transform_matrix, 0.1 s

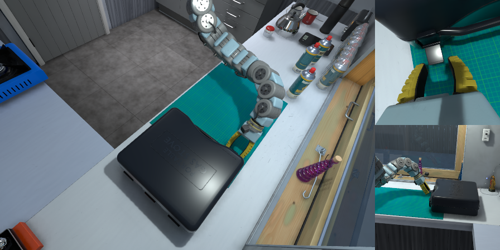R 430 542 23, 58 -1 -82, 0 -100 1, 51. Camera 870 543 757, -46 -27 -85, -64 76 10
matrix: 0.816 -0.003 0.577 0.430 0.002 -1.000 -0.008 0.542 0.577 0.008 -0.816 0.023; gripper: 0.051

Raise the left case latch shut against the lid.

matrix: 0.818 0.001 0.576 0.433 0.002 -1.000 -0.001 0.542 0.576 0.002 -0.818 0.020; gripper: 0.050
